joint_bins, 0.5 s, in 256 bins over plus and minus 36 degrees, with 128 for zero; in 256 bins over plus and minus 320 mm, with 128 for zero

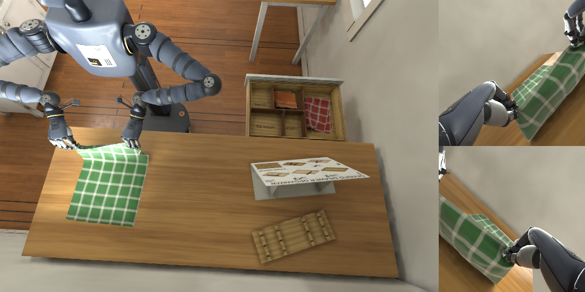R joints 98 54 -124 139 4 -66 102, 478 -137 296, 41 11 -91, 88 23 42, 0, tips 15 43 126, 21 53 126, 3 48 126, -12 47 122, -28 49 109. L joints 79 59 -103 141 6 -66 87, 465 130 299, 40 -12 -91, -87 27 -42, 0, tips 15 -38 125, 21 -51 126, 4 -47 126, -13 -46 122, -28 -49 109. Torso joints 743. Base. Camera 746 539 1202, -30 0 -95, -3 100 1

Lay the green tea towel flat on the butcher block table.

80 128 126 131 79 108 136 0 128 128 128 128 128 128 128 128 128 128 128 128 128 128 128 89 127 112 130 71 120 144 0 128 128 128 128 128 128 128 128 128 128 128 128 128 128 128 128 128 128 128
